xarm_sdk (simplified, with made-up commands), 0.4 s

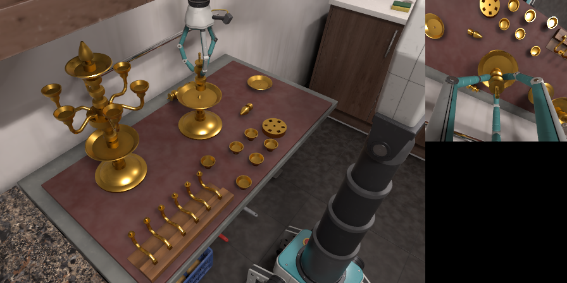R 564 114 246, 0 0 -100, -4 100 0, 31, tips 0 -21 198, 19 12 199, -19 12 199. Base. Camera -80 708 791, 50 -50 -70, -71 -71 1
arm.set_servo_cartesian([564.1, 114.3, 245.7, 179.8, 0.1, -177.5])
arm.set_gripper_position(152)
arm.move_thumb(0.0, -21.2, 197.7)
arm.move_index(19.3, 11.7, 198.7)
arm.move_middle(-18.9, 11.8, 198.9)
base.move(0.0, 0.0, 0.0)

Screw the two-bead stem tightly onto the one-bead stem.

arm.set_servo_cartesian([562.0, 122.0, 236.7, 179.8, 0.0, -172.2])
arm.set_gripper_position(82)
arm.move_thumb(0.0, 5.6, 188.1)
arm.move_index(-18.7, -9.3, 180.7)
arm.move_middle(17.3, -9.6, 181.2)
base.move(0.0, -0.1, 0.0)
